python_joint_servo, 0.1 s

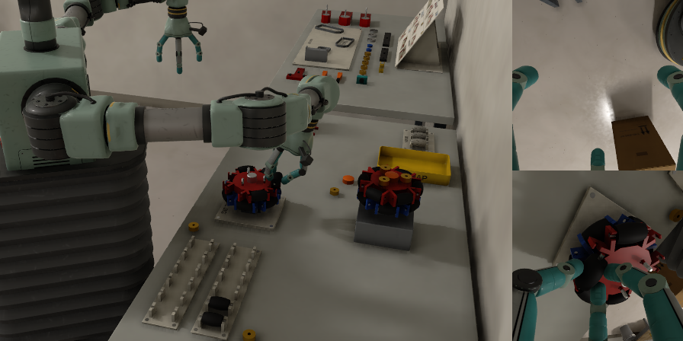R joints 93 19 -102 72 -93 101 48, 517 -62 937, -32 19 -93, -80 47 37, 21, tips 0 -25 148, 13 8 148, -13 8 149. L joints 111 82 -105 82 -128 118 -140, 397 609 999, 0 0 -100, -16 -99 0, 133, tips 0 75 147, 64 -37 147, -65 -37 146. Torso joints 362. Base. Camera 118 -1229 1651, 25 83 -50, 96 -27 2
right.servo_j([1.630, 0.329, -1.779, 1.251, -1.630, 1.768, 0.834])
right.gripper.move(0.021)
right.move_thumb(0.000, -0.025, 0.148)
right.move_index(0.013, 0.008, 0.148)
right.move_middle(-0.013, 0.008, 0.149)
left.servo_j([1.942, 1.432, -1.835, 1.427, -2.233, 2.067, -2.442])
left.gripper.move(0.133)
left.move_thumb(0.000, 0.075, 0.147)
left.move_index(0.064, -0.037, 0.147)
left.move_middle(-0.065, -0.037, 0.146)
torso.move(0.362)
base.move(0.000, 0.000, 0.000)

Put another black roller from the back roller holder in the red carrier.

right.servo_j([1.625, 0.339, -1.772, 1.259, -1.627, 1.758, 0.834])
right.gripper.move(0.006)
right.move_thumb(0.000, -0.012, 0.142)
right.move_index(0.007, 0.001, 0.144)
right.move_middle(-0.007, 0.000, 0.145)
left.move_middle(-0.065, -0.038, 0.146)
